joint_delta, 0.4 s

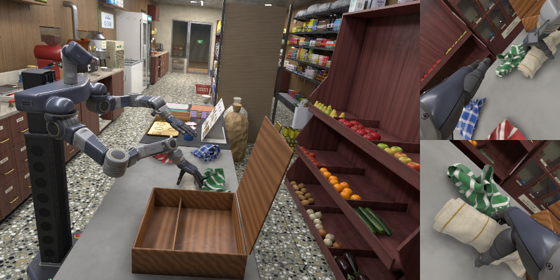R joints 21 71 -85 72 41 -65 55, 632 -72 33, 0 0 -100, 100 3 0, 96, tips 15 -9 124, 21 102 125, 4 104 125, -13 104 122, -28 102 103. L joints 57 87 -82 106 65 -57 34, 545 172 182, 17 -6 -98, -92 34 -18, 30, tips 55 -104 74, 27 -144 97, 4 -153 102, -17 -144 98, -40 -123 85. Torso joints 520. Base. Camera 665 -1398 745, 4 94 -33, 100 -1 8

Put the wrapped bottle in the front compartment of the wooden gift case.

R500499500499500501499489t500507501i500497500m500495500r500496500l500496502 L500500500500500500500501t500500500i500500500m501500499r500500500l500500500 B500500500
